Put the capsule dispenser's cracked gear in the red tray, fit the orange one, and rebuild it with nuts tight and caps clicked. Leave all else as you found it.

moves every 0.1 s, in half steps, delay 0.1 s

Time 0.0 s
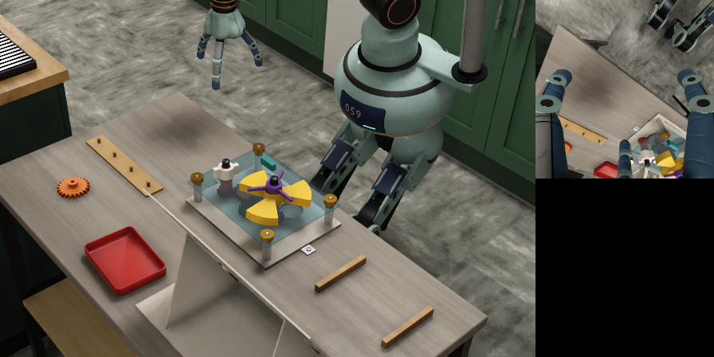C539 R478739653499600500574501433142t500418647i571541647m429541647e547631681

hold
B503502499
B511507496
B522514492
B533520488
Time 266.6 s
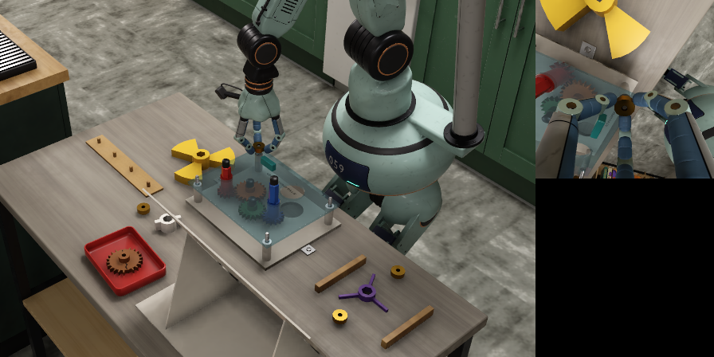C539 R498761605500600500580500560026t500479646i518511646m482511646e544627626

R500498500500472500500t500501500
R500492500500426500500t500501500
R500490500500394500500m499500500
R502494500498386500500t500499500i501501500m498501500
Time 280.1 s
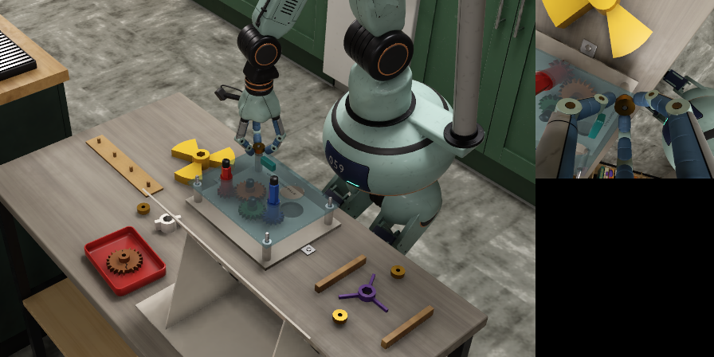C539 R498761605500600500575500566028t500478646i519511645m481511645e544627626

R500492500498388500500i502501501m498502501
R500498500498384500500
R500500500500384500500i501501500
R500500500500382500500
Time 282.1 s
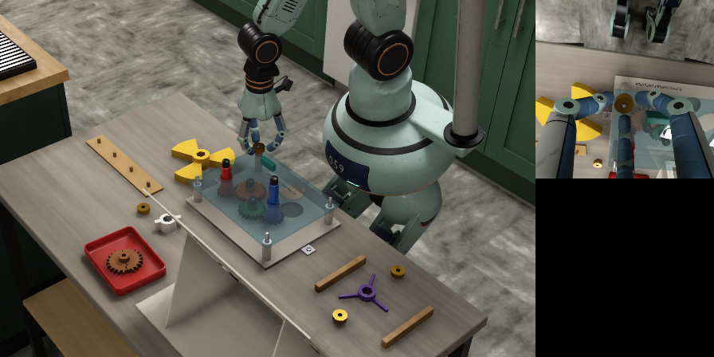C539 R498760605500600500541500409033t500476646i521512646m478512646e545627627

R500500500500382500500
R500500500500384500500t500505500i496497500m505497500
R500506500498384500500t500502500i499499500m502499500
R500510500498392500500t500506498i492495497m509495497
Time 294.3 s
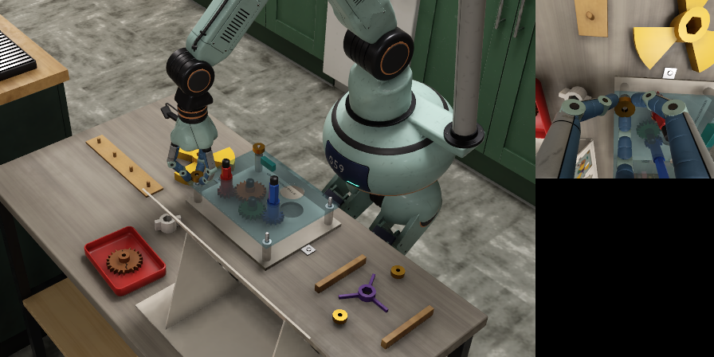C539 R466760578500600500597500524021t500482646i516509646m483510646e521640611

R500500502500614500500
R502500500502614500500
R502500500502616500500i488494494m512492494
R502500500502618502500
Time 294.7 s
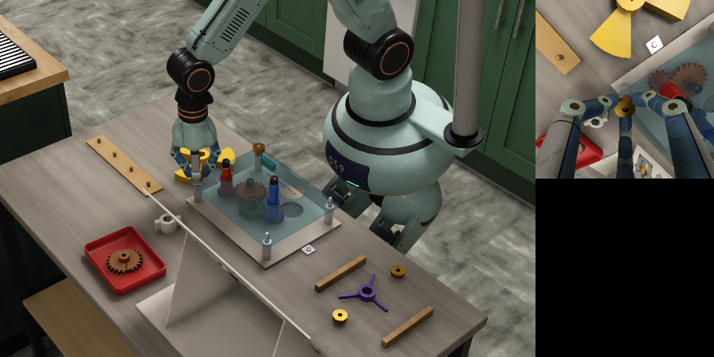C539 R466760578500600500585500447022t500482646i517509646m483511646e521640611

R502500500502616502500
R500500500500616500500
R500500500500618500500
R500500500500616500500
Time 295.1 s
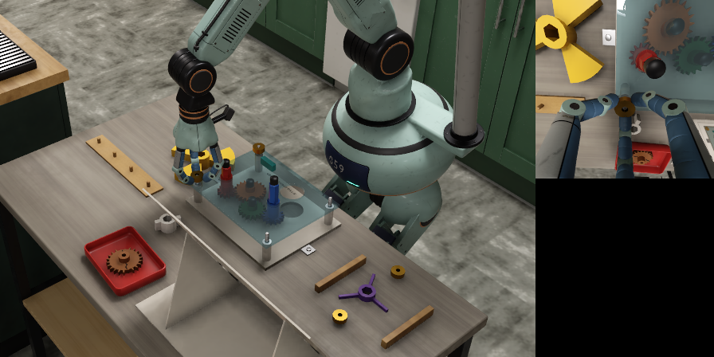C539 R466760578500600500501500400022t500482646i517509646m483511646e522640611

R500500498500616500500
R500500498502616500500
R500500498502616500500
R500500498500616500500i487495494m511491494
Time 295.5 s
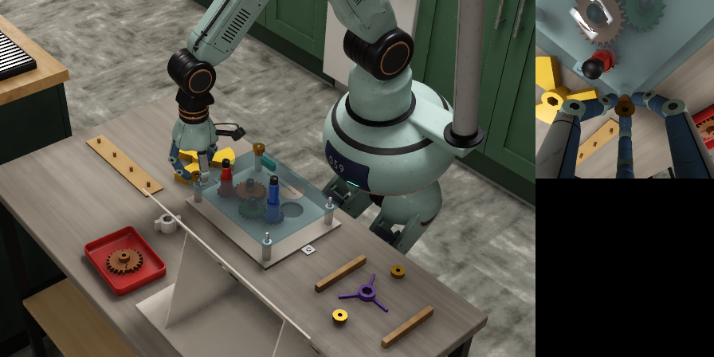C539 R466760578500600501424500435022t500482646i517508646m483511646e521640611

R498500500500618502500
R498500500502616500500
R500500500502616500500
R498500500502616500500
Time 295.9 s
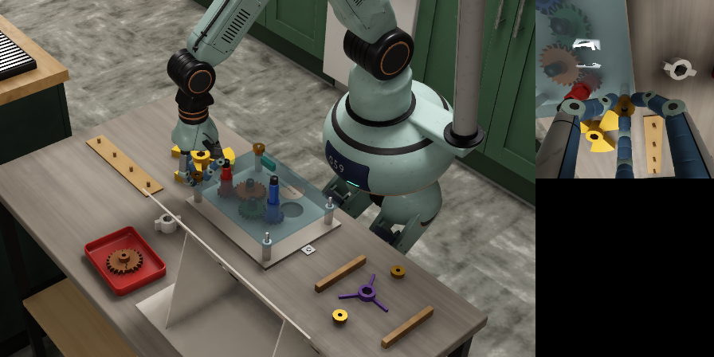C539 R466760577500600500400500507022t500482646i516509646m483510646e521640611

R498500500500616502500
R498500500500616502500
R498500500502616500500
R498500500502616500500
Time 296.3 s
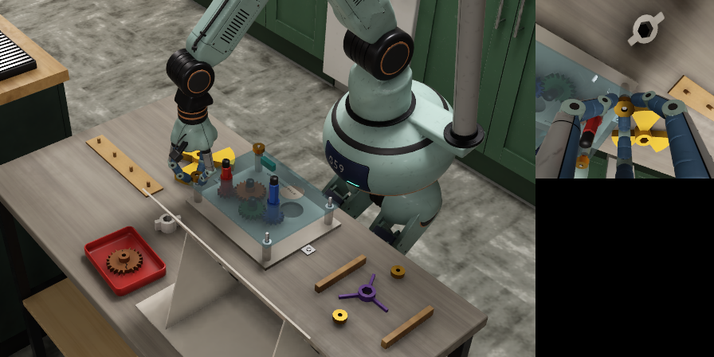C539 R466760577500600500451500587021t500482646i516509646m483510646e521640611

R500500502502616502500
R500500502500616502500
R500500502500616500500
R500500502502606500500
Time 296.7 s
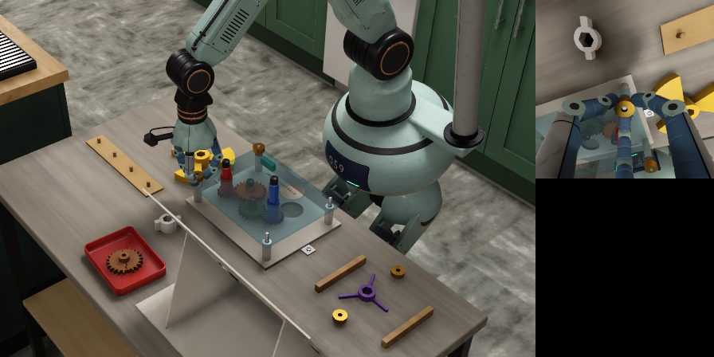C539 R466760578500600500527500596021t500482646i516509646m482509646e521640611

R500500500502566500500
R500500500500524500500i489494495m513493494
hold
hold
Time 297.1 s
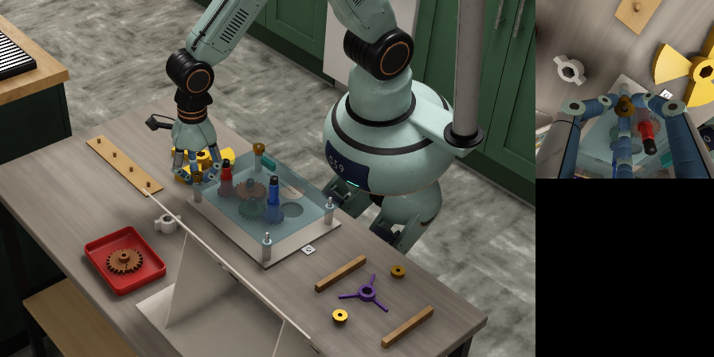C539 R466760578500600500571500570021t500482646i516509646m482510646e521640611

Rt500506497i492496496m510494495
Rt500502499i497499499m503498499
Rt500499500i501501500m499500500
Rt500497500i503502500m497502500
Rt500496500i503502500m497502500
hold
Rt500497500i502501500m499500500
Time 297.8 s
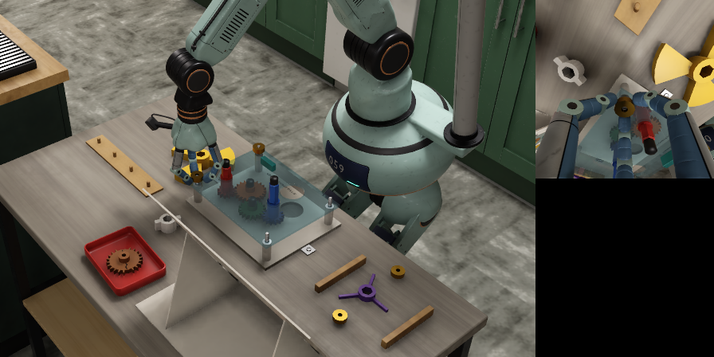C539 R466760578500600500571500570028t500479646i519511646m480511646e521640611

Ri502501500m500501500
R500500500500492500500
R500500500500450500500m500501500
R500500500500406500500t500499500
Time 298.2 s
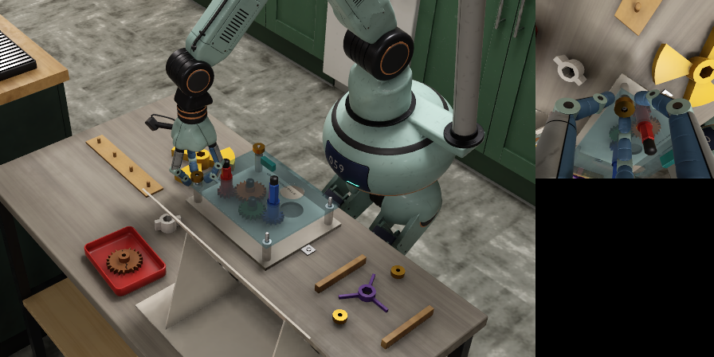C539 R466760578500600500569500572032t500476646i521512646m479512646e521640611

R500500500500388500500
R500500500498386500500m499500500
R500500500498382498500
R500500500500382498500
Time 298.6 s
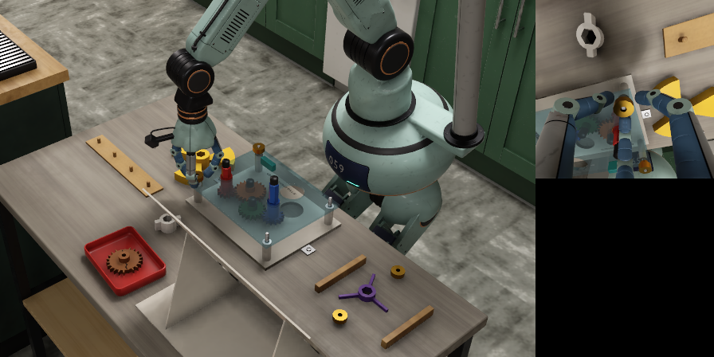C539 R466760578500600500498500600033t500475646i521512646m479513646e521640611

R500500500500384500500
R500500500498382500500
R500500500498382498500
R500500500498384498500
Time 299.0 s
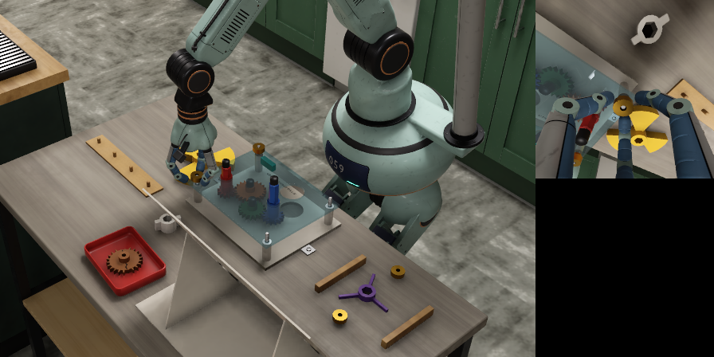C539 R466760578500600501420500561034t500475646i521512646m478513646e521640611

R500500498498384500500
R500500500500384500500
R500500500500384500500
R500500500498384500500
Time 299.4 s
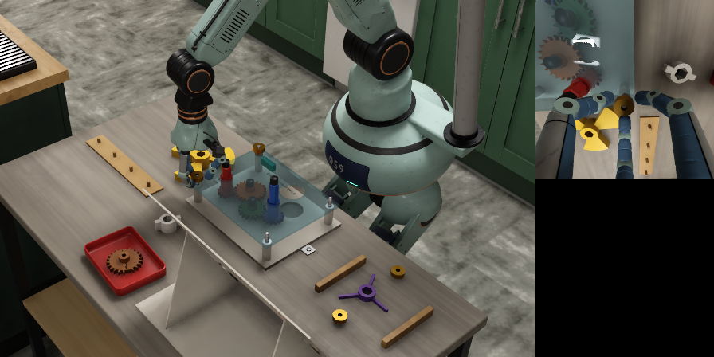C539 R466760578500600501406500466034t500475646i521512646m478513646e521640611

R502500500498382498500
R502500500500382498500
R500500500500382500500
R500500500498384500500
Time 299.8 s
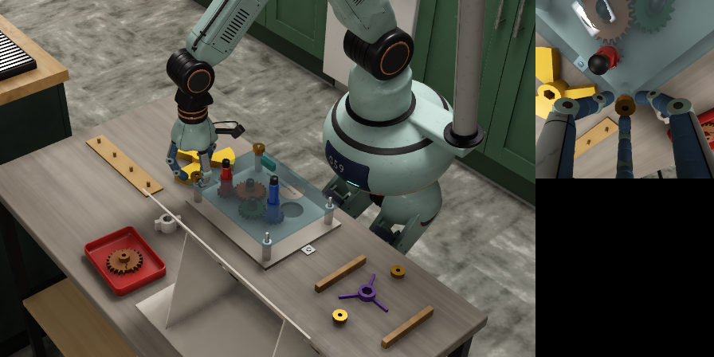C539 R466760578500600500467500405034t500475646i521512646m478513646e521640611

R500500500498384500500
R500500500500384500500
R500500500500384500500
R500500500500382500500
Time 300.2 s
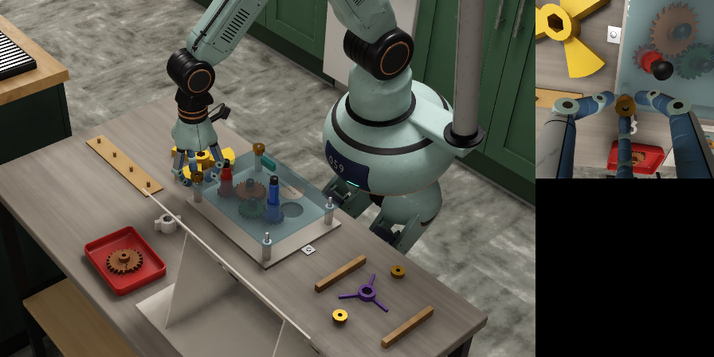C539 R466760578500600500543500410034t500475646i521512646m478513646e521640611

R500500500498384500500
R500500500498384498500t500505500i495498500m504497500
R500500500500384500500t500503500i498499499m501499499
R500500500500392500500t500506498i491495497m508495497
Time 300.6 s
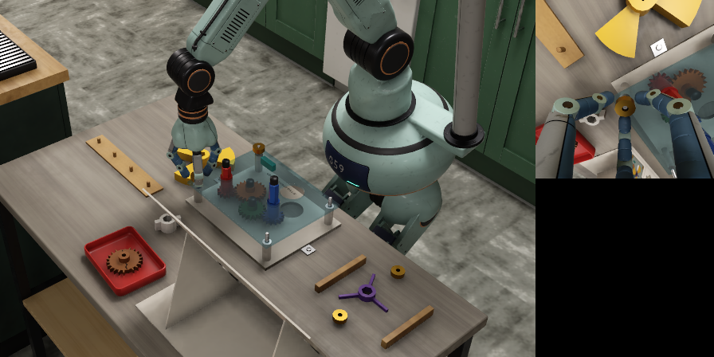C539 R466760578500600500597500477032t500476646i520512646m479512646e521640611

R500498500500434500500t500504500i496498500m504498500
R500500500500484500500t500503501i498499501m506497501
R500500500500546500500t500503499i496497498m505498498
R500500500500594500500t500508495i489492493m511494493
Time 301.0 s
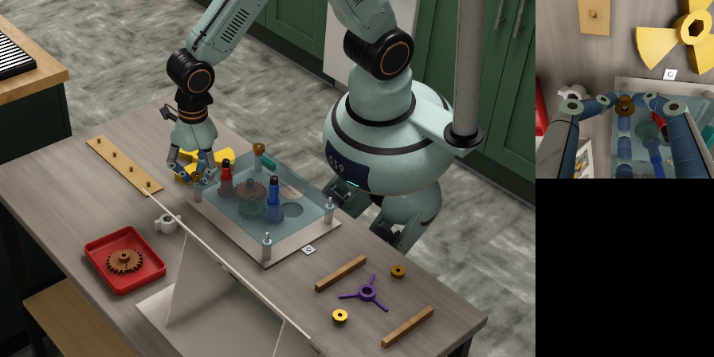C539 R466760578500600500596500526024t500480646i517510646m482510646e521640611

R500502500500612500500t500511494i484491491m514491491
R500500500502616502500t500512494i482492490m515490490
R500498500502618502500t500513494i480492489m516489490
R500500500500618500500i481493489m516488490
